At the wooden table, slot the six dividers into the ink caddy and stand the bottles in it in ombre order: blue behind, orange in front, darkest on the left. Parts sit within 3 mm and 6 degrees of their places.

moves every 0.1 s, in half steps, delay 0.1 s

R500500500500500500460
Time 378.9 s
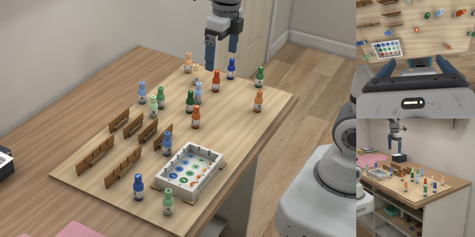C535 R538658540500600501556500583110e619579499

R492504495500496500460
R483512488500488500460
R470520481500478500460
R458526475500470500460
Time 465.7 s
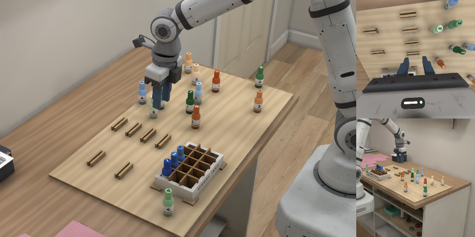C535 R497691544493600504552500585036e577590514

R464500607503500506500
R462500607504500504500
R463502605504500504500
R466508595503500506500
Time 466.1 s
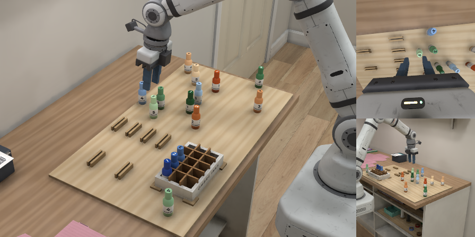C535 R489691567490599506552500585036e570597525

R473520582505500507500
R480530556
R489536527
R497528510
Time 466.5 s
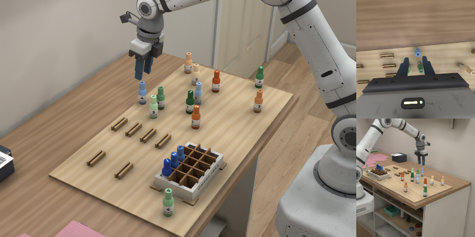C535 R484696582487599508552500585036e564603532

hold
hold
hold
hold
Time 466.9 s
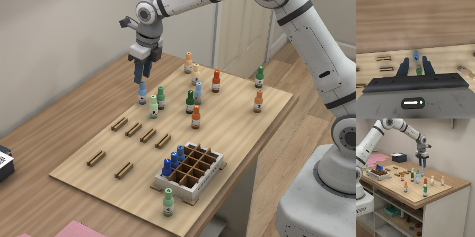C535 R484699583487599508552500585036e564604533

hold
R500516502
R500532504
R500538502
R502530500
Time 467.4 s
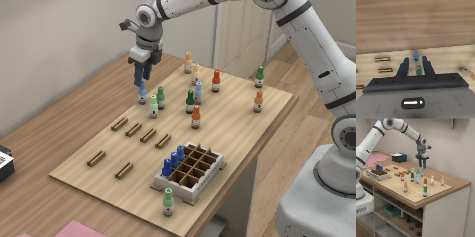C535 R484703583487599508552500585036e562605534

R502518500
R500506500
hold
R500498498500500500464
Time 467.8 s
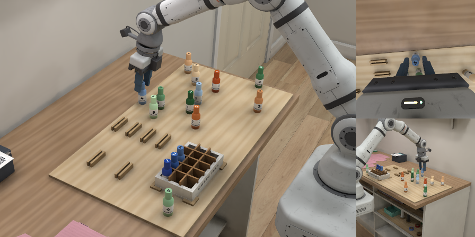C535 R484706583487599508552500585036e562606534

hold
hold
hold
hold
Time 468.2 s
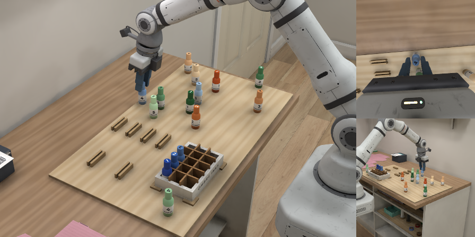C535 R484706583487599508552500585018e562606534

hold
hold
hold
R500478500
R500452498
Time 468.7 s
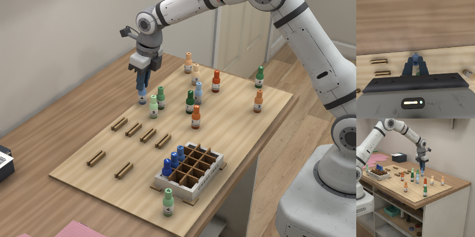C535 R484705583487599508552500585015e562606534

R505426489
R511412475
R522418450
R532438425
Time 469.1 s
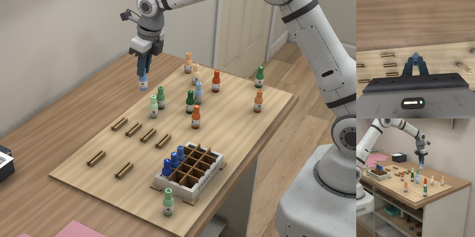C535 R486688577486599508552500585015e569598528

R540464408
R543484402
R545496400
R543498398
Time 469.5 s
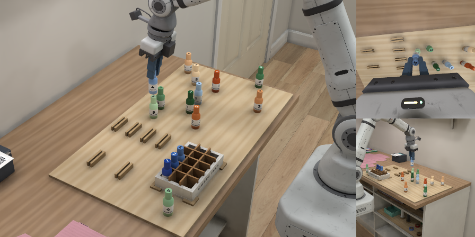C535 R495683557486599509552500585015e581589516

R543498396
R543500398
R545500398
R545498398
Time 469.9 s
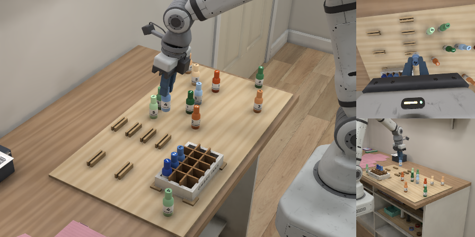C535 R505683534486599509552500585015e592583506

R543500398
R541504402
R535522417
R527540437
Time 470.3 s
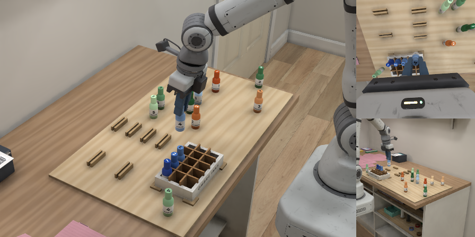C535 R513685514486599509552500585015e601581500

R514546463
R506538485
R502522496
hold
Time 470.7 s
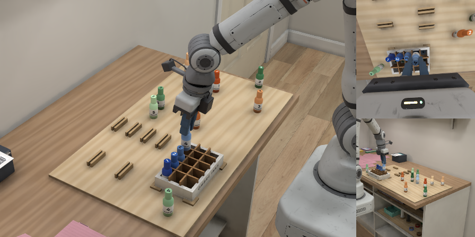C535 R515693509486599508552500585015e599581499

hold
hold
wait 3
R500510500
R500522500
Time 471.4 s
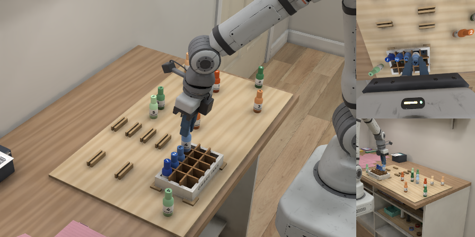C535 R515693509486599508552500585015e598581499

R498532500
R500536500
R500538500
R500536500
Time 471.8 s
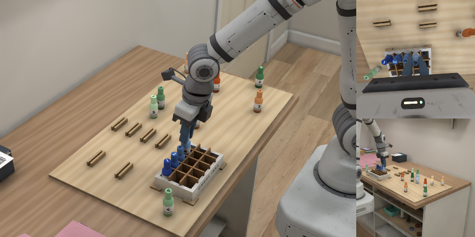C535 R515701509486599508552500585015e593583500

R500522500
hold
R502500500
hold
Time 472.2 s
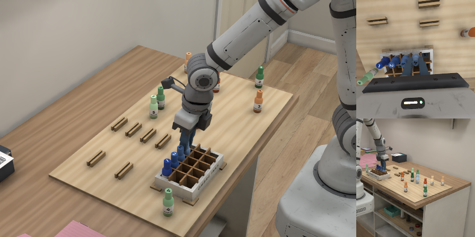C535 R515704509486599508552500585015e591583500

R500500500500500500514
R500500500500500500505
hold
hold
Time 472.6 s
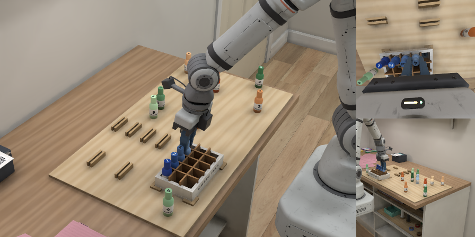C535 R515705509486599508552500585027e591583500

hold
hold
R500496500
R500478500
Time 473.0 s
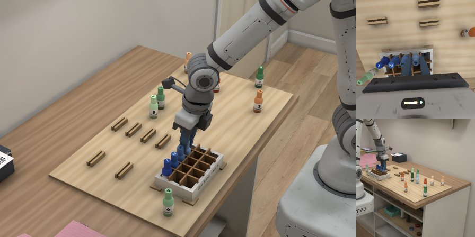C535 R515704509486599508552500585020e591583500

R500456504
R504440519500500498500
R508440539498500496515
R510460572496500496500
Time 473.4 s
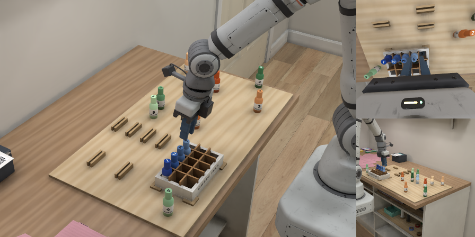C535 R516693513487599508552500585020e598581500

R514484596496500496500
R516498608497500494500
R518500611497500494500
R518502611499500494500
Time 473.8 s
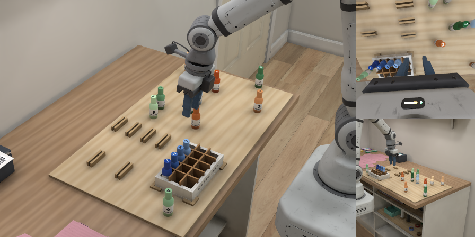C535 R520691535491600504552501585035e598582506

R518502611499500494500
R518502611499500494500
R518502613498500496500
R518502613498500496500
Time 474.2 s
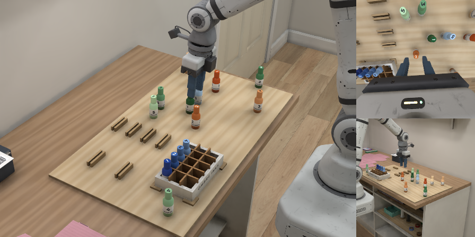C535 R524691559495600502552501586035e593584515

R516502610499500494500
R516514596499500494500
R514528578499500494500
R507534545
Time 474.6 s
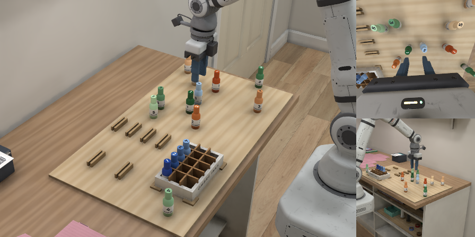C535 R527694579499600500552501585035e588589527

R502534518
R502522504
hold
hold
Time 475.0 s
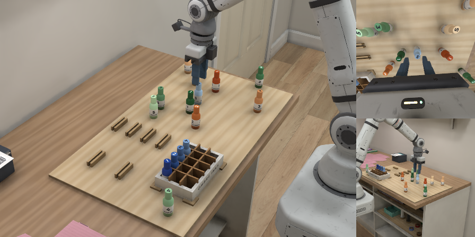C535 R527699582500600500552500586035e585590529

hold
hold
R499516506
R499530510
R499536508
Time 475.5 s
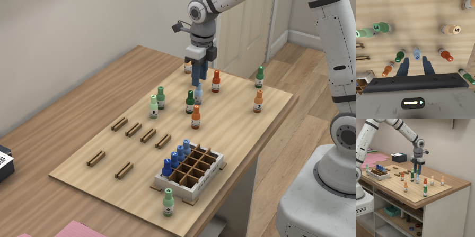C535 R527702583500600500552500586035e584592531

R502530502
R502518500
hold
hold
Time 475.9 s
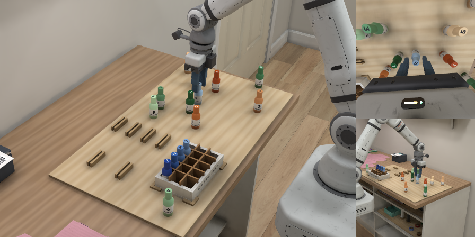C535 R527707584500600500552500585035e582593533

R500498500500500500464
hold
hold
hold
hold
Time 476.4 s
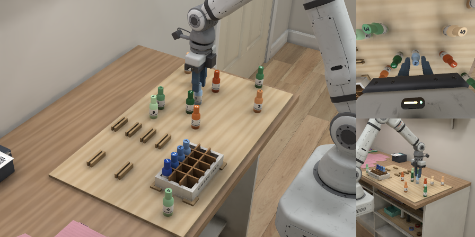C535 R527706584500600500552500585020e582593533

hold
hold
hold
R500480500
R500458500
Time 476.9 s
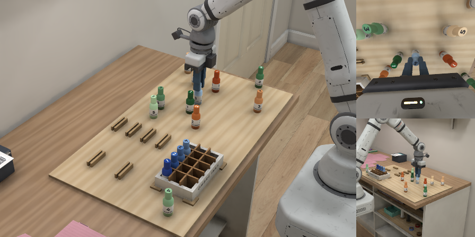C535 R527706584500600500552500585016e583593532

R500432498
R499416492
R497416472
R495432449
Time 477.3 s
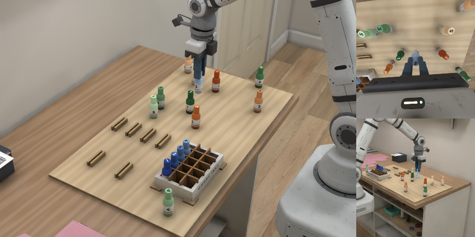C535 R527691582500600500552500585016e589588526

R490460424
R488482406
R489494398
R489498396
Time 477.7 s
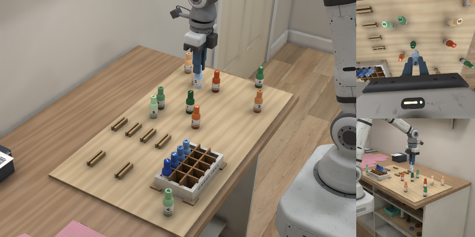C535 R525683565500600501552499585016e594584515

R489500396
R489500396
R489500398
R487500398
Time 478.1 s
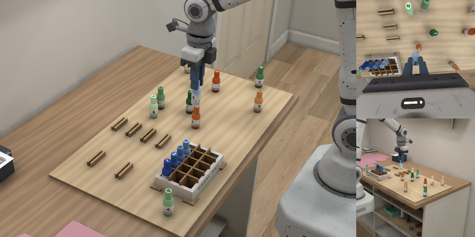C535 R523683543500600501552499585016e598582507

R487502398
R488508402
R491524421
R494542441
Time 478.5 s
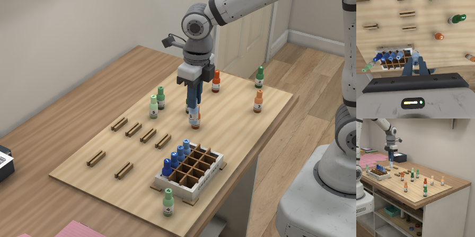C535 R520684521500600501552499585016e599581502

R495544467
R499536488
R500520498
hold
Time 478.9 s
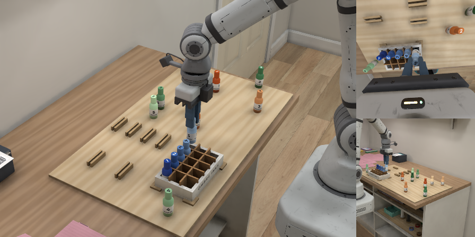C535 R519693515500600500552500585015e595582502

hold
hold
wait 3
R502508500
R502516500
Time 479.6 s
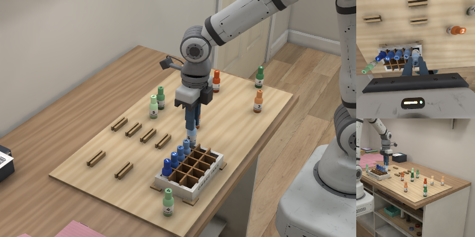C535 R520694515500600500552500585015e595582502

R500520500
R500522500
R500530500
R500534500
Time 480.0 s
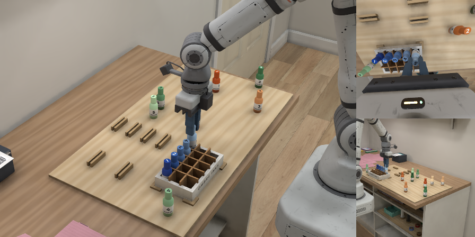C535 R520699515500600500552500585016e592583503

R502532500
R502526500
R500514500
hold
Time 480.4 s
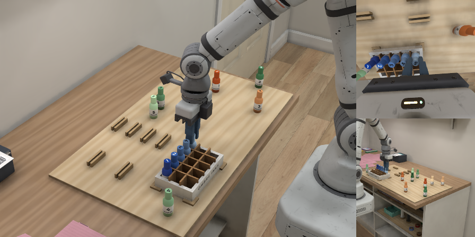C535 R520705515500600500552500586015e588584503

hold
R500502500500500500515
R500502500500500500505
hold
hold
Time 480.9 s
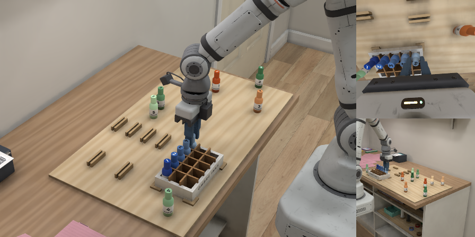C535 R520705515500600500552500586030e588584503

hold
hold
hold
hold
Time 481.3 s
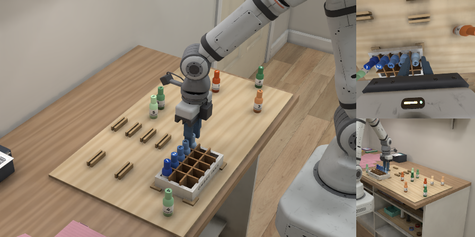C535 R520705515500600500552500586022e588584503

hold
hold
R500488500
R500468500
R501446508
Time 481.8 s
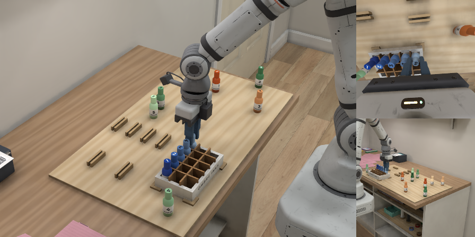C535 R520703515500600500552500586020e590584503

R500430520
R499438542500500500515
R500460570
R502482595
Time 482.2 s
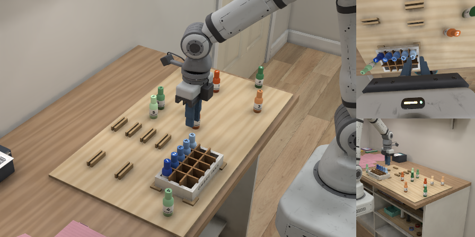C535 R520690522499600500552500586020e596582504

R503494605
R500500607
R500502607
R502502607
